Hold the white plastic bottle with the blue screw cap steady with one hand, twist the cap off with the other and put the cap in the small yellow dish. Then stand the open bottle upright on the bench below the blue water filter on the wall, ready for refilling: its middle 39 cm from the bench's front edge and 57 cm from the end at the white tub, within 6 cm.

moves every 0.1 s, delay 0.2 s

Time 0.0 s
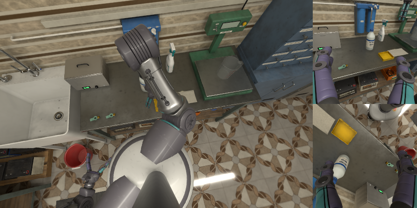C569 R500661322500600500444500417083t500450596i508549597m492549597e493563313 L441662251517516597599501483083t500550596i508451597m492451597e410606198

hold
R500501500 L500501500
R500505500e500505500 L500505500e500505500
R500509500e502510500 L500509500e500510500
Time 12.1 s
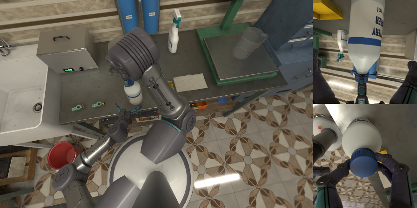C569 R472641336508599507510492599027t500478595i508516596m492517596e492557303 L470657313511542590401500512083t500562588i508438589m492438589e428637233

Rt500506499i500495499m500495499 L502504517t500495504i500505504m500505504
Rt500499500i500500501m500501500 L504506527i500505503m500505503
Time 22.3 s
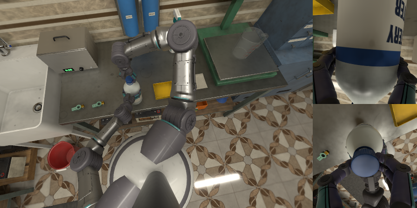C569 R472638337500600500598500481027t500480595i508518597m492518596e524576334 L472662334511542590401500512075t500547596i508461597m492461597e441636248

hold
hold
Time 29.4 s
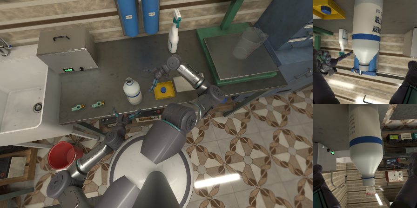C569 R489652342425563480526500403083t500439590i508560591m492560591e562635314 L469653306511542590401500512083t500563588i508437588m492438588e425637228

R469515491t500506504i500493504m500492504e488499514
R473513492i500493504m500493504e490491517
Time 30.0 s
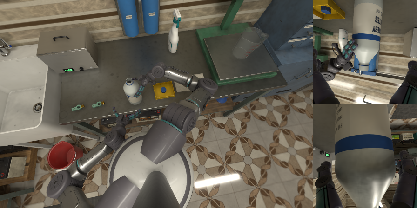C569 R474660337425563480526500403083t500448595i508548597m492549597e556633322 L469653306511542590401500512083t500563588i508437588m492438588e425637228

Rt500505500i500496500m500496500
R501500500i500496500m500501500
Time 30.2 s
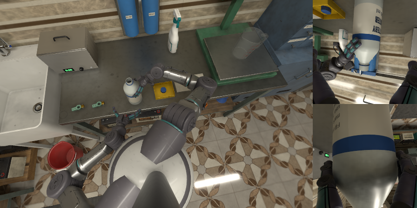C569 R473660337425563480526500403083t500451596i508545597m492545597e556632322 L469653306511542590401500512083t500563588i508437588m492438588e425637228

Rt500499500i500499500m500501500
Rt500515503i500488502m500487502
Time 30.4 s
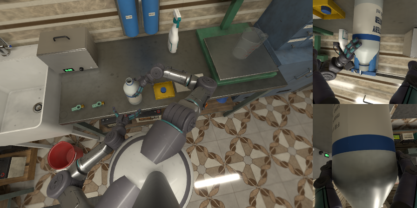C569 R473660337425563480526500403080t500453596i508544597m492545597e556633322 L469654306511542590401500512083t500563588i508437588m492438588e425637228

Rt500533502i500475502m500473502
Rt500545496i500464499m500465499
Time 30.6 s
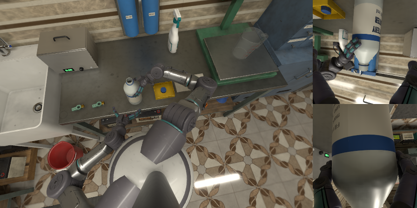C569 R473660337425563480526500403078t500454597i508543597m492544597e556633322 L469654306511542590401500512083t500563588i508437588m492438588e425637228

Ri500464498
Rt500543494i500463497m500464498
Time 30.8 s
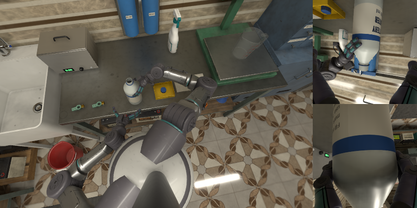C569 R473660337425563480526500403075t500457597i508542597m492543597e556633322 L469654306511542590401500512083t500563588i508437588m492438588e425637228

hold
hold
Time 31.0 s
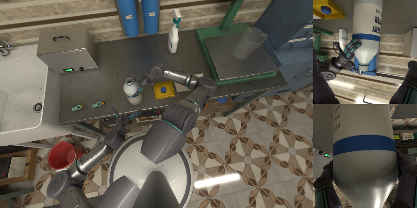C569 R473660337425563480526500403075t500457597i508543597m492543597e556633322 L469653306511542590401500512083t500563588i508437588m492438588e425637228

hold
Re502487506
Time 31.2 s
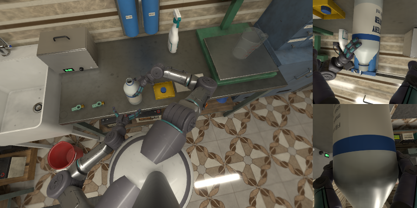C569 R473660337425563480526500403075t500457597i508543597m492543597e556633322 L469653306511542590401500512083t500563588i508437588m492438588e425637228

Re503475512
Re501470514
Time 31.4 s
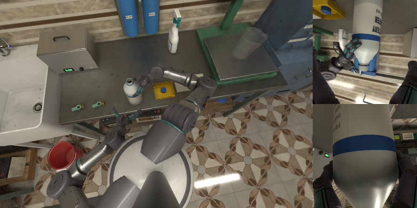C569 R473660337425563480526500403075t500457597i508543597m492543597e557631323 L469654306511542590401500512083t500563588i508437588m492438588e425637228

Re499473512
Re497474511
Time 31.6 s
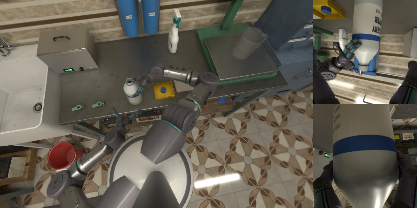C569 R473660337425563480526500403075t500457597i508543597m492543597e557624326 L469653306511542590401500512083t500563588i508437588m492438588e425637228

Re496478509
R500494501500501500500
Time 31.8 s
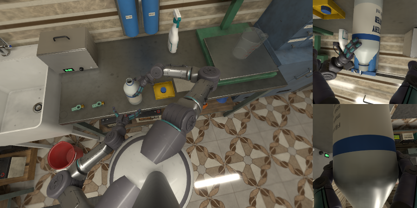C569 R473660337425563480526500403075t500457597i508543597m492543597e557618329 L469653306511542590401500512083t500563588i508437588m492438588e425637228

R500486504500503500500
R502486513500509500500
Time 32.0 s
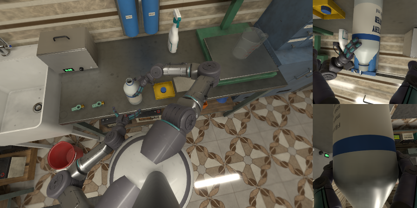C569 R474659337425563480525500403075t500457597i508543597m492543597e556616329 L469653306511542590401500512083t500563588i508437588m492438588e425637228

R505492525500517500500
R506497533500522500500
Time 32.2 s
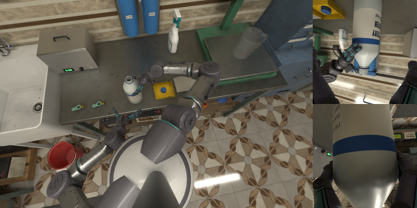C569 R474656340424563484520500402075t500457597i508543597m492543597e557616328 L469653306511542590401500512083t500563588i508437588m492438588e425637228

R506499536500524500500
R505499536500524500500
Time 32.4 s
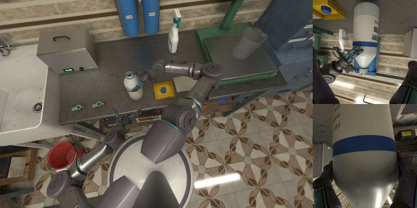C569 R475656347423563497504500400075t500457597i508543597m492543597e558616328 L469653306511542590401500512083t500563588i508437588m492438588e425637228

R505499536501524500500
R505499535501524500500
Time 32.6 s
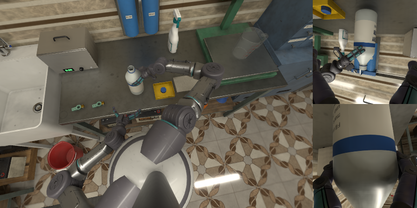C569 R476656357424563514482500402075t500457597i508543597m492543597e558615328 L469653306511542590401500512083t500563588i508437588m492438588e425637228

R506499535500524501500
R505500535499525500500
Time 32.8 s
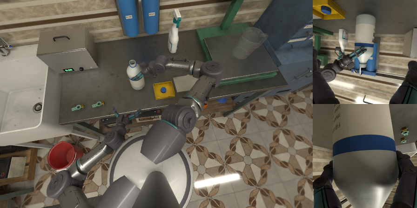C569 R477656363427563525469501405075t500457597i508543597m492543597e557614329 L469653306511542590401500512083t500563588i508437588m492438588e425637228

R505501534500525500500
R505500534500525500500
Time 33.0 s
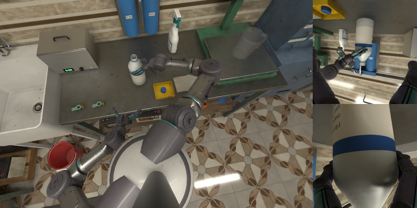C569 R478656370432563537452500412075t500457597i508543597m492543597e555612331 L469653306511542590401500512083t500563588i508437588m492438588e425637228

R505500534500525500500
R504500534500524500500
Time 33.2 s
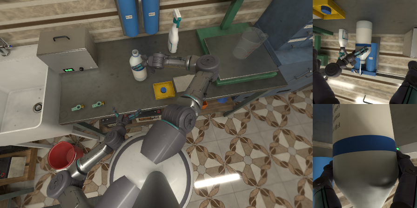C569 R479656378440563549437500422075t500457597i508543597m492543597e551608334 L469653306511542590401500512083t500563588i508437588m492438588e425637228

R503501533500524501500
R503501533500525501500
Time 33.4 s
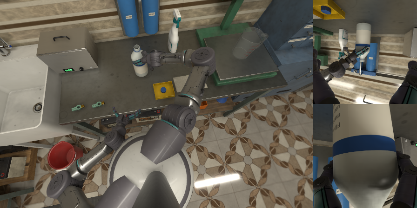C569 R480656386450563559425501434075t500457597i508543597m492543597e545602337 L469653306511542590401500512083t500563588i508437588m492438588e425637228

R504501533500525501500
R504501534500524500500
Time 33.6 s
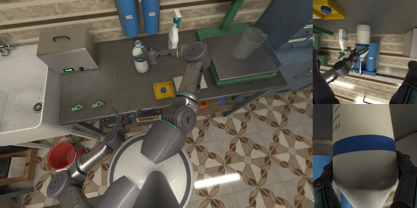C569 R481657393461563567414500449075t500457597i508543597m492543597e538600339 L469653306511542590401500512083t500563588i508437588m492438588e425637228

R504502536500524500500
R504501535500521500500
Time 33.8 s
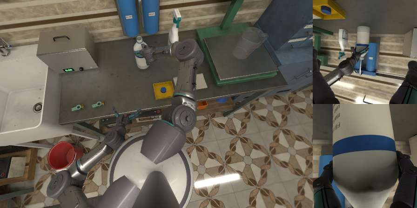C569 R482657401473563573406500465075t500457597i508543597m492543597e530599340 L469653306511542590401500512083t500563588i508437588m492438588e425637228

R504501532500517500500
R503502523500512500500
